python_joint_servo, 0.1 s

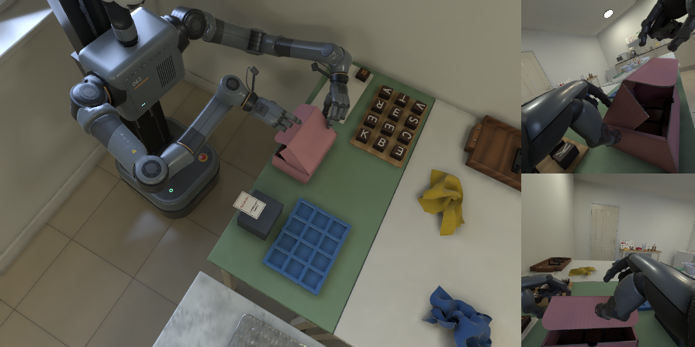R joints 78 28 -75 111 8 -84 127, 564 167 195, 52 50 -70, 86 -29 43, 28, tips 17 15 124, 26 77 125, 6 43 75, -13 40 67. L joints 27 47 6 86 99 -72 -32, 641 309 98, 16 -55 -82, -68 54 -49, 30, tips 17 -15 124, 26 -79 125, 6 -44 75, -13 -41 67. Torso joints 476. Base. Camera 847 -447 1197, -22 36 -91, 79 61 5
right.servo_j([1.357, 0.486, -1.315, 1.943, 0.140, -1.471, 2.213])
right.gripper.move(0.028)
right.move_thumb(0.017, 0.015, 0.124)
right.move_index(0.026, 0.077, 0.125)
right.move_middle(0.006, 0.043, 0.075)
right.move_ring(-0.013, 0.040, 0.067)
left.servo_j([0.465, 0.829, 0.113, 1.503, 1.725, -1.254, -0.552])
left.gripper.move(0.030)
left.move_thumb(0.017, -0.015, 0.124)
left.move_index(0.026, -0.079, 0.125)
left.move_middle(0.006, -0.044, 0.075)
left.move_ring(-0.013, -0.041, 0.067)
torso.move(0.476)
base.move(0.000, 0.000, 0.000)

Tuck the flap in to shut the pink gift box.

right.servo_j([1.349, 0.307, -1.394, 1.840, 0.013, -1.654, 2.353])
right.move_index(0.026, 0.076, 0.125)
right.move_middle(0.006, 0.044, 0.075)
left.servo_j([0.464, 0.829, 0.113, 1.502, 1.724, -1.253, -0.551])
left.gripper.move(0.027)
left.move_index(0.026, -0.075, 0.124)
left.move_ring(-0.013, -0.041, 0.066)
